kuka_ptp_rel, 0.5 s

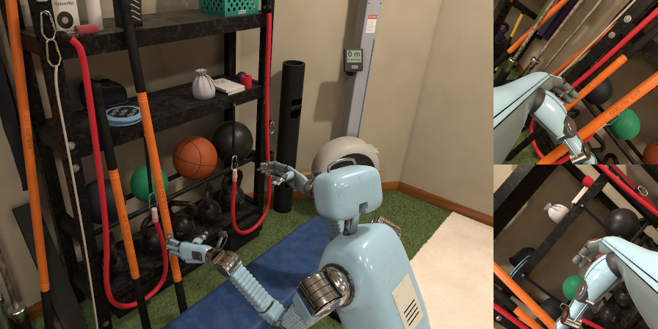R joints 53 25 24 134 31 -66 89, 697 -193 849, 49 87 0, 87 -49 5, 108, tips 16 23 126, 25 155 127, 7 155 127, -11 156 122, -28 156 103. L joints 55 -6 25 120 3 -58 69, 774 175 698, 66 -73 -16, -73 -68 9, 108, tips 16 -23 126, 25 -155 127, 7 -155 127, -11 -155 122, -28 -156 103. Torso joints 24. Camera -199 936 1660, 59 -65 -47, -73 -68 3

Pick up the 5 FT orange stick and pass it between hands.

R: PTP_REL {A1 0.11, A2 0.11, A3 0.08, A4 0.10, A5 0.06, A6 -0.14, A7 0.11}
L: PTP_REL {A1 5.62, A2 15.66, A3 -10.86, A4 -24.81, A5 -5.12, A6 15.13, A7 20.28}
L: GRIP(85.5)
L: SET_thumb({thumb_x 0.1, thumb_y -10.6, thumb_z 0.5})
L: SET_index({index_x -0.1, index_y 16.0, index_z 0.1})
L: SET_middle({middle_x 0.0, middle_y 15.7, middle_z -0.1})
L: SET_ring({ring_x 0.1, ring_y 15.9, ring_z 0.0})
L: SET_little({little_x 0.3, little_y 14.0, little_z 1.7})
